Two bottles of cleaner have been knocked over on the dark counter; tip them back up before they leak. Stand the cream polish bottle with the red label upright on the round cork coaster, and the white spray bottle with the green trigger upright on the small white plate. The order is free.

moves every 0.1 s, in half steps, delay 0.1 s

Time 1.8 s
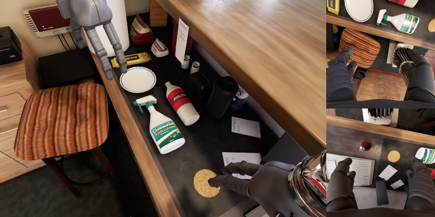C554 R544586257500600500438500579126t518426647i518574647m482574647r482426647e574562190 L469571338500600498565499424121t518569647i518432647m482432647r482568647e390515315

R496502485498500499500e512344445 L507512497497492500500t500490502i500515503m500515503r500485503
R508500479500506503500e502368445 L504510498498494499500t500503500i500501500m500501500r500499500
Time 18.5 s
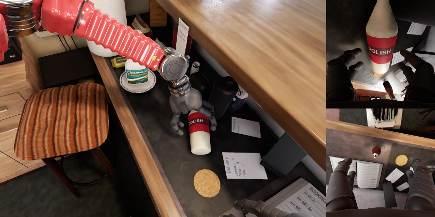C554 R547586242500600500439500579126t518426647i518574647m482574647r482426647e580533167 L536629324542588476590456495085t519551647i518450646m482450646r482551647e441537329

L507522493t500495500i500512500m500512500r500488500
L503510495t500496500i500512500m500512500r500488500
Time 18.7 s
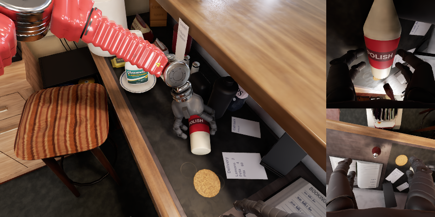C554 R547586242500600500439500579126t518426647i518574647m482574647r482426647e580533167 L537633323542588476590456495072t519545647i518457646m482456646r482544647e443539329

L501504498t500494500i500512500m500512500r500488500
Lt500492500i500499500m500512500r500501500
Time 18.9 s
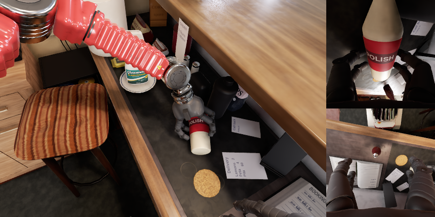C554 R547586242500600500439500579126t518426647i518574647m482574647r482426647e580533167 L538634323542587476589456495064t519543647i518463646m482463646r482539647e444539329

L498502499t500495499i500508499m500508499r500491499
Lt500481496i500528492m500526492r500470492
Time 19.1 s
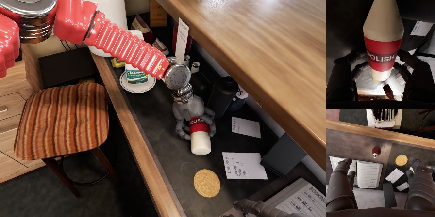C554 R547586242500600500439500579126t518426647i518574647m482574647r482426647e580533167 L538634323542587476589456495062t519542647i518464647m482466647r482539647e444539329

Lt500468491i500545482m500542482r500453482
L497500498t500464489i500549478m500547478r500449478
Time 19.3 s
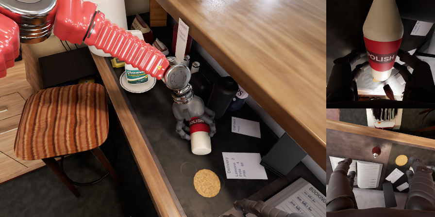C554 R547586242500600500439500579126t518426647i518574647m482574647r482426647e580533168 L538634323542587476589456495060t519541647i518464646m482467647r482538647e444539329

L490486497501502498500r500450479
L479472495505504496500i500547479
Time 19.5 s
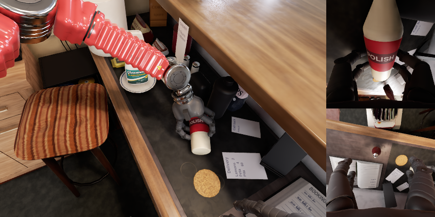C554 R547586242500600500439500579126t518426647i518574647m482574647r482426647e580533168 L538634323542587476589456495057t519539646i518466646m482468646r482537646e444539329

L476464493510508490500t500467490r500452480
L471464489515514486500
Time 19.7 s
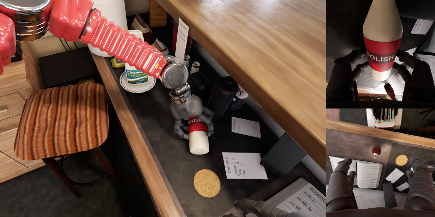C554 R547586243499600500439500579126t518426647i518574647m482574647r482426647e580533168 L536632322543587476589455493057t519538646i518465646m482468646r482536646e441537329

L473470486518520481500
L476474485521522478500
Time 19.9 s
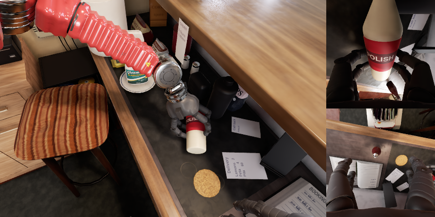C554 R547586242500600500439500579126t518426647i518574647m482574647r482426647e580533168 L533629321546586479586451487057t519538646i518465646m482468646r482536646e437534329

L477478481523522477500
L478476479523522477500
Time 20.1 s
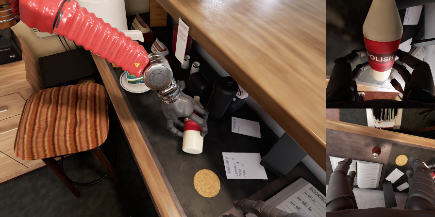C554 R547586242499600500439500579126t518426647i518574647m482574647r482426647e580533168 L531626320551584481580446476057t519538646i518465646m482468646r482536646e432532329

L479478478523522477500e463484496
L482482477521522478500e473476493
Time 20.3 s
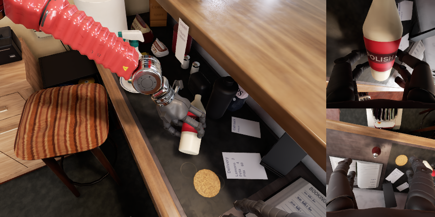C554 R547586242500600500439500579126t518426647i518574647m482574647r482426647e580533168 L529624318557581484573442464057t519538646i518465646m482468646r482536646e428529329

L485486480518518481500e494468488
L491488481515514486500e514458483
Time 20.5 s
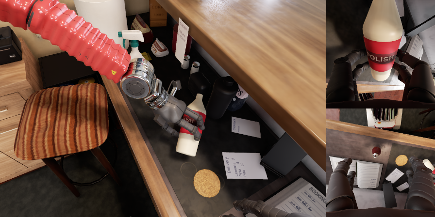C554 R546586243500600500439500579126t518426647i518574647m482574647r482426647e580533168 L527622316562577485564439454057t519538646i518465646m482468646r482536646e425527328

L491490479511514488500e530446475
L491488479513514485500e541442470
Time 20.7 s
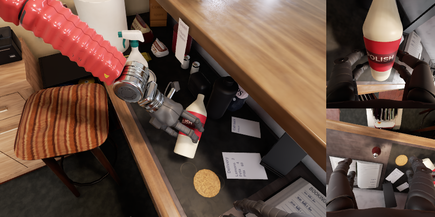C554 R547586242500600500439500579126t518426647i518574647m482574647r482426647e580533168 L526621314566574486558439447057t519538646i518465646m482468646r482536646e426523326

L491488474518518481500e534452473
L493488473522520479500e520474482
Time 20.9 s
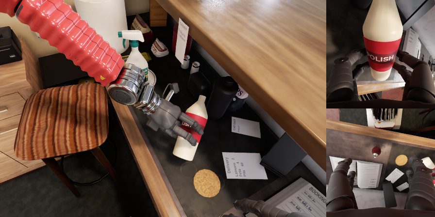C554 R547586243500600500439500579126t518426647i518574647m482574647r482426647e580532168 L525619311569571486552438441057t519538646i518465646m482468646r482536646e431516323

L496488468523520477500e507490493
L498490464523522477500e498508503
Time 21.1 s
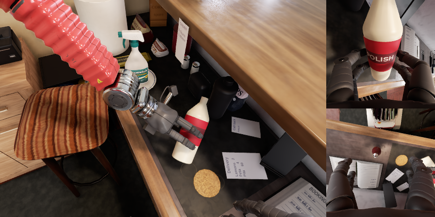C554 R547586242500600500439500579126t518426647i518574647m482574647r482426647e580533168 L525618309573567486542440433057t519538646i518465646m482468646r482536646e433513321

L501492464523522477500e490518510
L504492463522522476500e487530515
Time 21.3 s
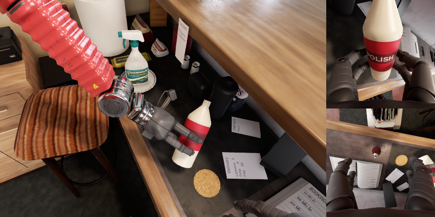C554 R547586242500600500439500579126t518426647i518574647m482574647r482426647e580533168 L525617305577562486532443424057t519538646i518465646m482468646r482536646e433513321

L507496463522522476500e486538520
L511496464522524476500e485544521
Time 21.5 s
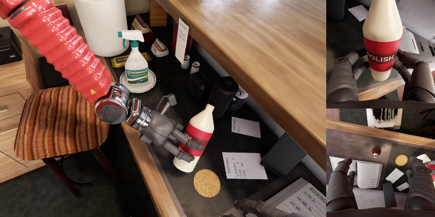C554 R547586242500600500439500579126t518426647i518574647m482574647r482426647e580533168 L526616301581556484521447418057t519538646i518465646m482468646r482536646e432516323

L513498465523524477500e486548520
L514500466523522477500e500540514
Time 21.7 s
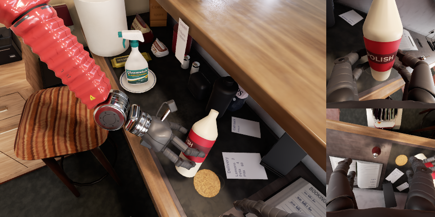C554 R547586242500600500439500579126t518426647i518574647m482574647r482426647e580532167 L527616297584551482509453412057t519538646i518465646m482468646r482536646e431521325

L517502466522522476500e519532508
L520502468522522476500
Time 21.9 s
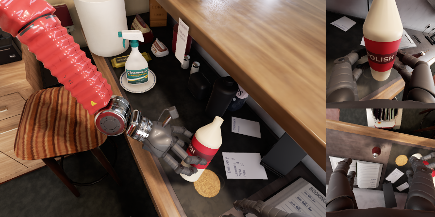C554 R547586242500600500439500579126t518426647i518574647m482574647r482426647e580533168 L529616294586546479498460408057t519538646i518465646m482468646r482536646e431525327

L520504472522522476500
L520506475522522476500
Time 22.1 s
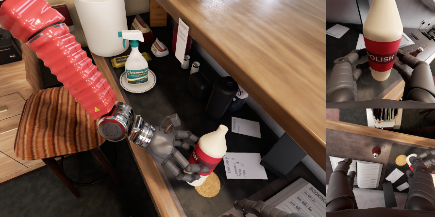C554 R547586242500600500439500579126t518426647i518574647m482574647r482426647e580533168 L531616290588540475487469406057t519538646i518465646m482468646r482536646e435528327

L521510478523522477500
L520510482521520478500
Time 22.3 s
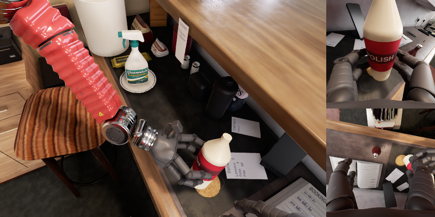C554 R547586242500600500439500579126t518426647i518574647m482574647r482426647e580533168 L534617287589534471477478405057t519538646i518466646m482468646r482536646e438531328

L518508488518518481500
L515508493515514486500e507526505
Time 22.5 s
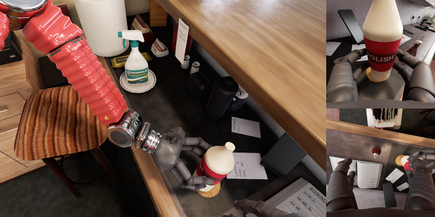C554 R547586242500600500439500579126t518426647i518574647m482574647r482426647e580533168 L536618285589529466468489406057t519538646i518466646m482468646r482536646e442534328

L511506495511512488500e498528506
L506506499506508492500e497522505
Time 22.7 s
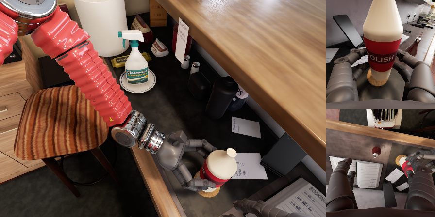C554 R547586242500600500439500579126t518426647i518574647m482574647r482426647e580533168 L538619284589527463462496407057t519538646i518466646m482468646r482536646e443537328

L503502500502502497500
L500498500
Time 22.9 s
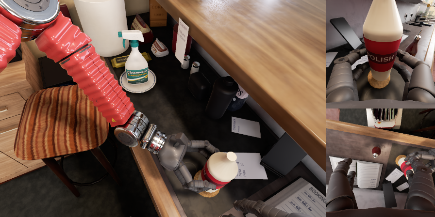C554 R547586242500600500439500579126t518426647i518574647m482574647r482426647e580533168 L539620284588525460459499409057t519538646i518466646m482468646r482536646e443540329

hold
hold
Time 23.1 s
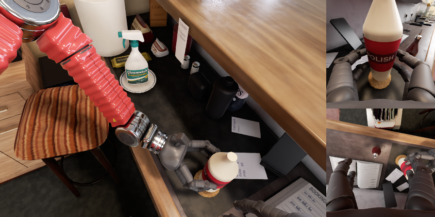C554 R547586242500600500439500579126t518426647i518574647m482574647r482426647e580533168 L540620284588525461459500409057t519538646i518466646m482468646r482536646e443540329

L498510499
L497522500
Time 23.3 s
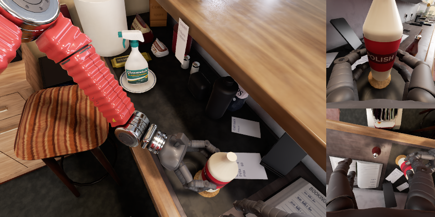C554 R547586242500600500439500579126t518426647i518574647m482574647r482426647e580533168 L539620284588525461459500409057t519538646i518466646m482468646r482536646e443540329

L497526500498500499500e520516497
L499522502e526504494
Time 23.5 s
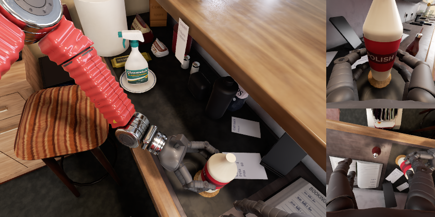C554 R547586242500600500439500579126t518426647i518574647m482574647r482426647e580533168 L539622284588525461459500409057t519538646i518466646m482468646r482536646e444542329

L500518500e531500490
L498514499e526498491
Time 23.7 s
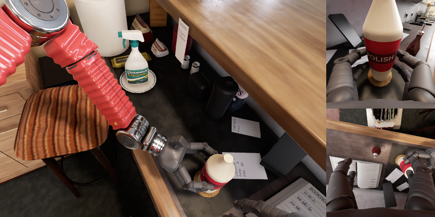C554 R547586242500600500439500579126t518426647i518574647m482574647r482426647e580533168 L539625285589524460459499409057t519538646i518466646m482468646r482536646e447542329

hold
hold
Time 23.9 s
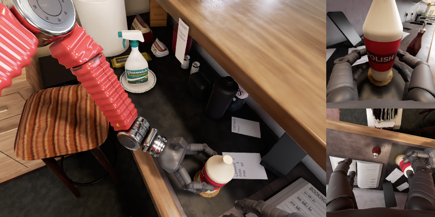C554 R547586243500600500439500579126t518426647i518574647m482574647r482426647e580532167 L540626285589524460459499409057t519538646i518466646m482468646r482536646e450542328

hold
L498502499t500475494i500538487m500537486r500462488
Lt500491499i500514498m500513498r500486498
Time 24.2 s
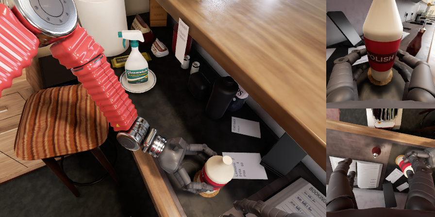C554 R547586242500600500439500579126t518426647i518574647m482574647r482426647e580532167 L540626285589524461459500409057t519538646i518466646m482468646r482536646e450542327

Lt500501500i500500501m500500501r500500501
Li500499500m500499500r500501500
hold
Lt500500499i500501499m500500499
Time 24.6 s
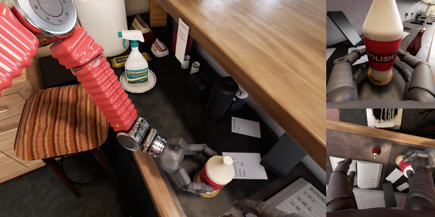C554 R547586242500600500439500579126t518426647i518574647m482574647r482426647e580532167 L539626285589524461459500409063t519541646i518463647m482465647r482539647e450542327

Lt500502500i500499500m500499500r500501500
Lt500506500i500493500m500492500r500506500
Lt500510501i500488500m500485500r500511500
Lt500511501i500486500m500484500r500513500
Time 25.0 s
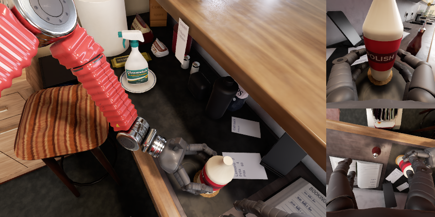C554 R547586242500600500439500579126t518426647i518574647m482574647r482426647e580532167 L539626285589524461459500409067t519544646i518461647m482463647r482540647e450542327

Lt500507500i500490500r500509500
Lt500502500i500495500m500495500
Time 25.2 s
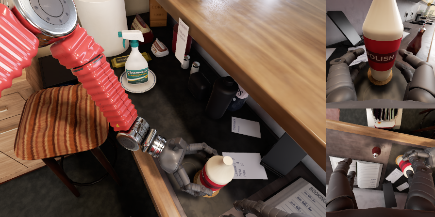C554 R547586242500600500439500579126t518426647i518574647m482574647r482426647e580532167 L539626285589524460459499409082t519551647i518452647m482452647r482548647e450542327

Lr500501500
hold
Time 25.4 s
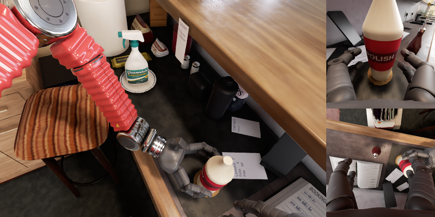C554 R547586242500600500439500579126t518426647i518574647m482574647r482426647e580532167 L539626285589524460459499409089t519553647i518448647m482448647r482552647e450542327

L497500500
L487498505e478502507
L472494512e454502514
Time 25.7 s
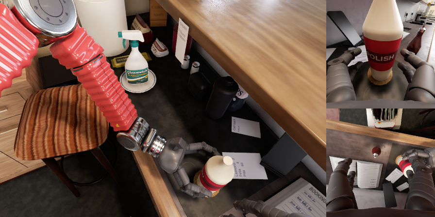C554 R547586242500600500439500579126t518426647i518574647m482574647r482426647e580532167 L539626285589524460459500409089t519553647i518448647m482448647r482552647e450542328

L456486518e440492516
L446478521
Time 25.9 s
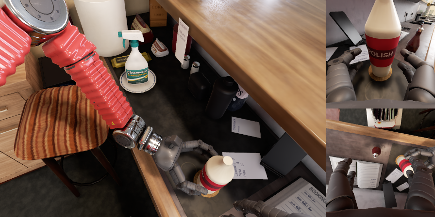C554 R547586242500600500439500579126t518426647i518574647m482574647r482426647e580532167 L535625287589524461460500409089t519553647i518448647m482448647r482552647e445543329

L440470526
L436462528
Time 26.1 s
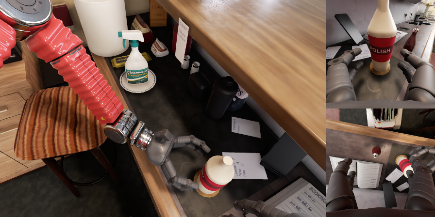C554 R547586242500600500439500579126t518426647i518574647m482574647r482426647e580533168 L529623289589524461460500409089t519553647i518448647m482448647r482552647e438541330

L441460524
L453462518
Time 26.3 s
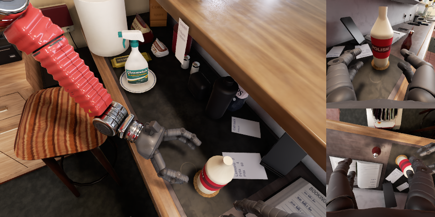C554 R547586242500600500439500579126t518426647i518574647m482574647r482426647e580533167 L522618292589524461460500409089t519553647i518448647m482448647r482552647e430536330

L469470512
L480476508
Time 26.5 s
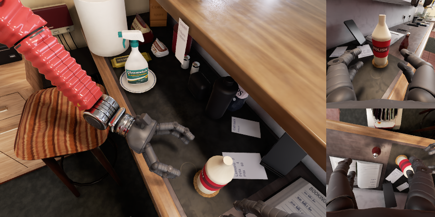C554 R547586242500600500439500579126t518426647i518574647m482574647r482426647e580533168 L518614294589524461460500409089t519553647i518448647m482448647r482552647e423533330

L490486503
hold
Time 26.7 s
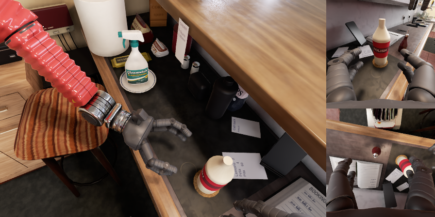C554 R547586242500600500439500579126t518426647i518574647m482574647r482426647e580533168 L516611295589524461460500409089t519553647i518448647m482448647r482552647e420530329

hold
hold
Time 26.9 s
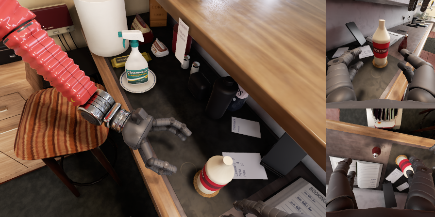C554 R547586242500600500439500579126t518426647i518574647m482574647r482426647e580533168 L516611295589524461459499409089t519553647i518448647m482448647r482552647e419529329

L498502499
hold
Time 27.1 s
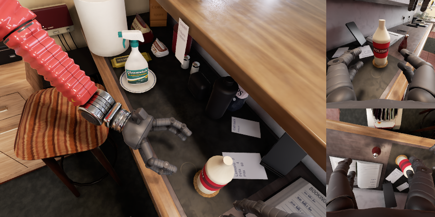C554 R547586242500600500439500579126t518426647i518574647m482574647r482426647e580533168 L516611295589524460459499409089t519553647i518448647m482448647r482552647e419529329

hold
hold
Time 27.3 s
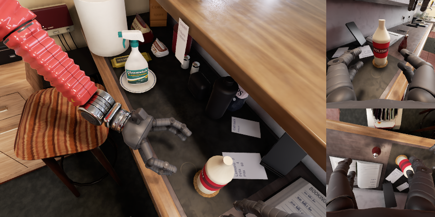C554 R547586242500600500439500579126t518426647i518574647m482574647r482426647e580533168 L516611295589524460459500409089t519553647i518448647m482448647r482552647e419530329

hold
hold
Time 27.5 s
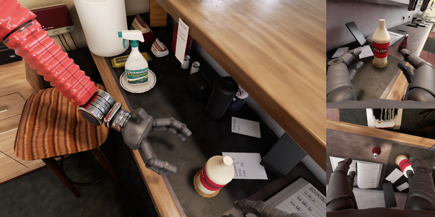C554 R547586242500600500439500579126t518426647i518574647m482574647r482426647e580533168 L516611295589524460459500409089t519553647i518448647m482448647r482552647e419530329

hold
hold
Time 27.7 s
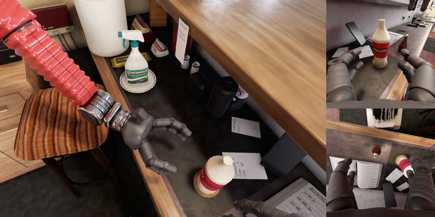C554 R547586242500600500439500579126t518426647i518574647m482574647r482426647e580533168 L516611295589524460459500409089t519553647i518448647m482448647r482552647e419530329

done
